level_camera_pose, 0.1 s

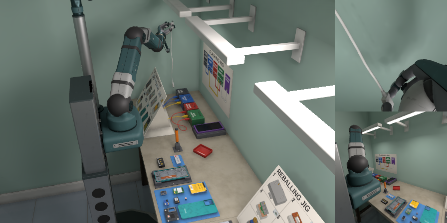R 14 560 1988, 76 -38 52, -59 -7 81, 5, tips 18 31 108, 19 56 110, 6 46 63. Base. Camera 1095, -1 52 85, 100 3 0
R503640747576462552441493581005t500500500i500500500m500500500 B500500500

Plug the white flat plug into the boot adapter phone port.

R504640747576462553441493580000t499507493i502485490 B501500500
